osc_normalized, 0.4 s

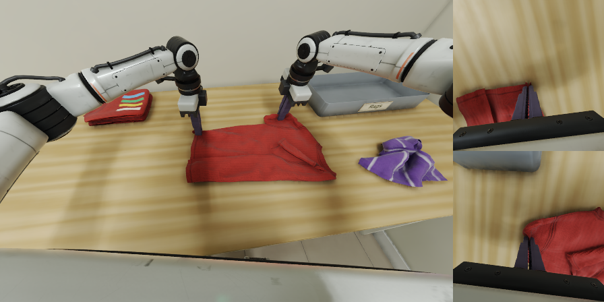R 641 -188 28, 15 2 -99, -97 -16 -15, 4. L 546 129 24, 0 0 -100, 100 1 0, 4. Base. Head 3 53. Camera 144 4 436, 60 3 -80, 5 -100 0

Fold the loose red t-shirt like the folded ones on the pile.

[0.013, -0.004, 0.000, 0.002, -0.016, -0.017, 0.99, 0.107, 0.024, 0.004, 0.000, 0.000, 0.000, 0.91, 0.000, 0.000, 0.000, 0.000, 0.000]
